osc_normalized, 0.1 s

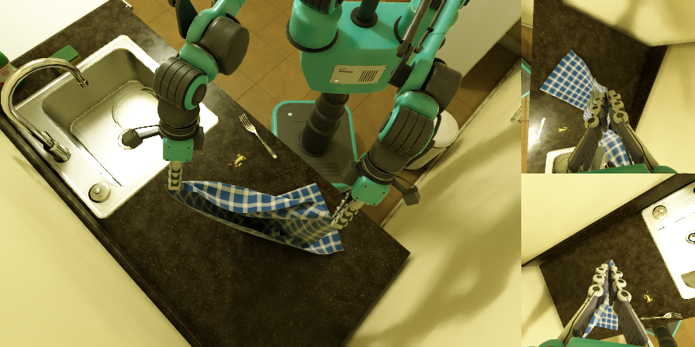R 606 -551 526, 29 -20 -94, -95 -13 -27, 2. L 690 -199 512, 34 -21 -92, 89 -25 38, 3. Camera 857 -403 1220, -36 5 -93, 2 100 4

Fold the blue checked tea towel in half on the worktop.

[0.076, -0.059, 0.118, -0.016, -0.102, -0.046, 1.00, 0.075, -0.029, 0.134, -0.051, -0.094, 0.010, 0.92]
